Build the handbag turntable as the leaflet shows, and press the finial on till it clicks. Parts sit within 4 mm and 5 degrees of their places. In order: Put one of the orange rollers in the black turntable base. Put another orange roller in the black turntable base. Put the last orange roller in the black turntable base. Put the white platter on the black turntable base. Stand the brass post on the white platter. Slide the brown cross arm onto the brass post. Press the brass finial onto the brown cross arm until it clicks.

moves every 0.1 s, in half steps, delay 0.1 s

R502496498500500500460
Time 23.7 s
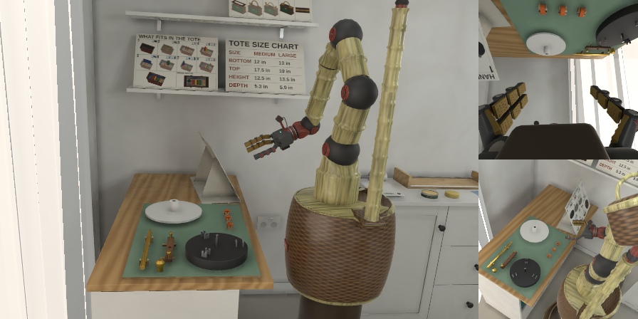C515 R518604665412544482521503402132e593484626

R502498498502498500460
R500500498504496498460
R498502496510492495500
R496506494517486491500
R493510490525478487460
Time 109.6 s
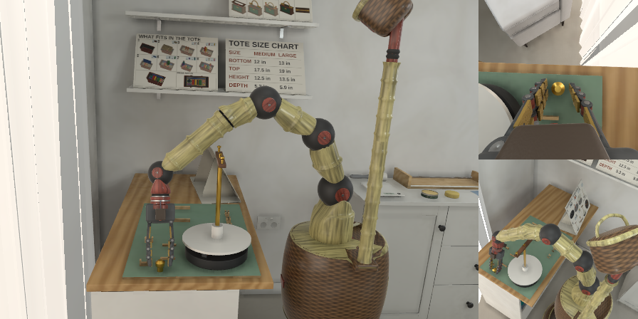C515 R446668554506594466402499481049e526542596

hold
hold
hold
hold
hold
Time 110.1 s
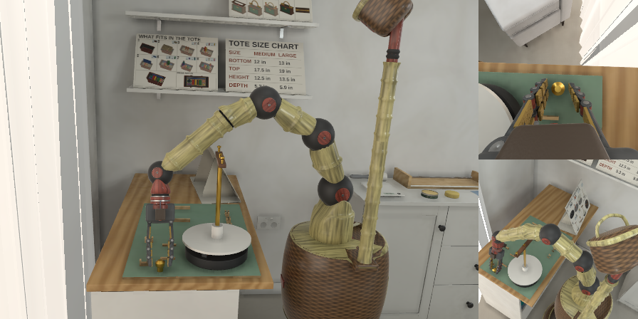C515 R446668554506594466402499481044e526542596

hold
hold
hold
hold
hold
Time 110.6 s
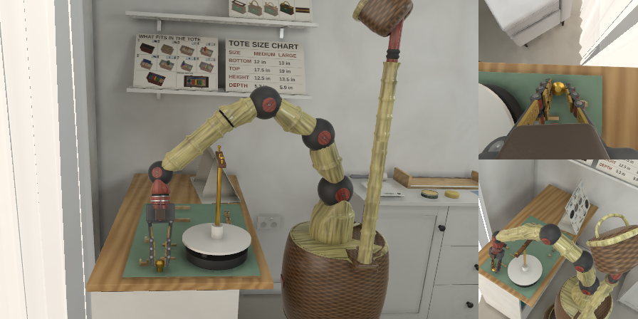C515 R446668554506594466402499481029e526542596

hold
R502482502
R502466500
R502442500
R506426500
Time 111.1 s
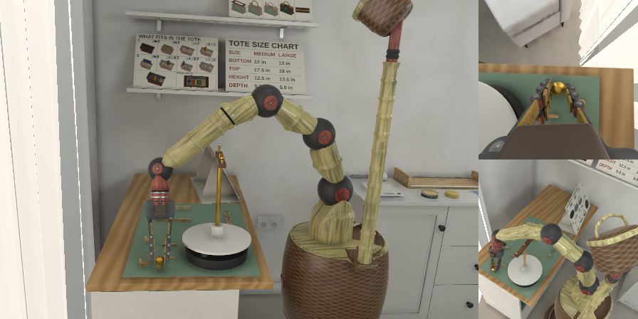C515 R446662554506594466402499481028e529539596

R504414502500502500500
R504408502500506500500
R506404502498514500500
R510398505498522500500
R514386509500534500500
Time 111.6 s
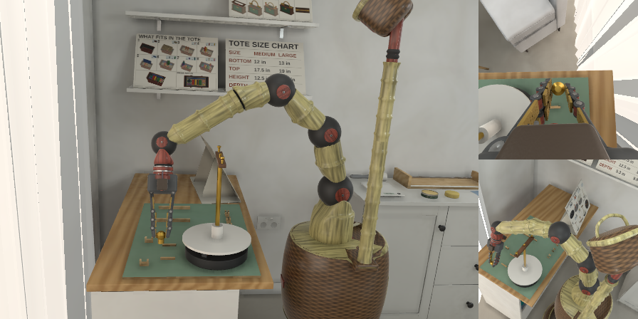C515 R446641554502594466401498489028e537531598

R515378511500544498500
R517374511500550498500
R519376511500552500500
R517374511500552500500
R517374511500552500500
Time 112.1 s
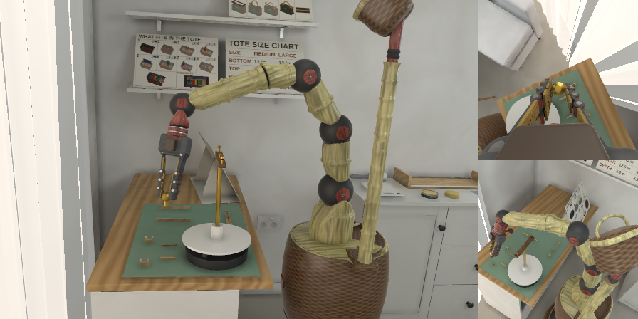C515 R451605556485594468407498537028e561517603

R517374511500552500500
R519376513500552500500
R523386515500548498500
R529400520498542498500
R538422528498534500500
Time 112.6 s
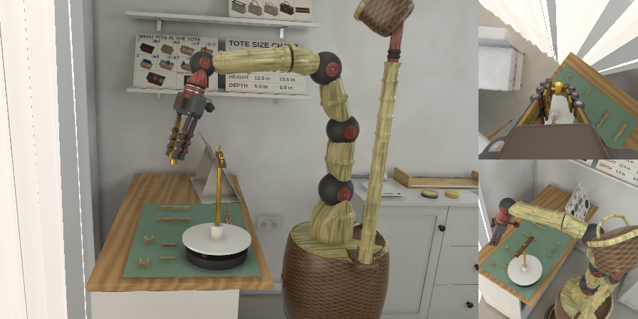C515 R457574560472594478433498574028e577512606

R552440537500526500500
R569460548500516500500
R581478557500508500500
R591492563
R595498565502502498500
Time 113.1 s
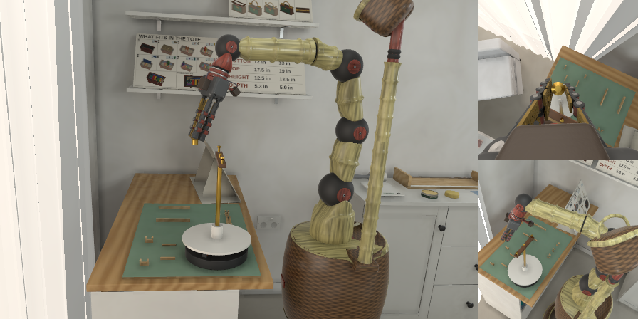C515 R473565571468593481444498583028e593510611

R583502557
R566504546
R544514533
R527522522
R513524511
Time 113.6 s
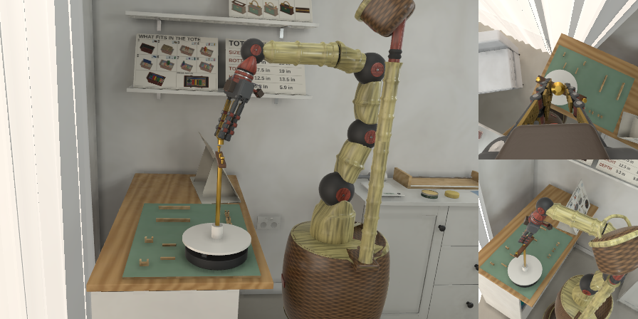C515 R491568583469593482445498583028e615511615

R506518506
hold
R502500502
hold
hold
hold
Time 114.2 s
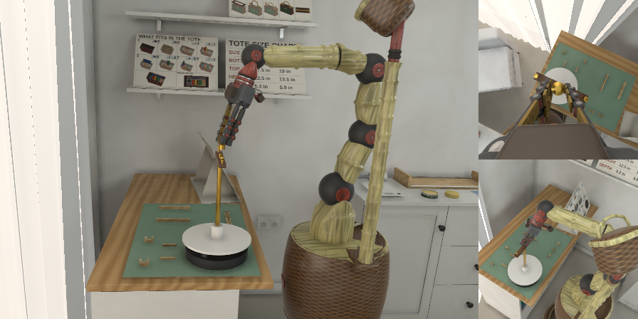C515 R491571584469593482445498583028e615511615

hold
hold
hold
hold
R504496504
hold
hold
R502498504
hold
hold
R502496502
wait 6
R502498504
R498502506498500500500
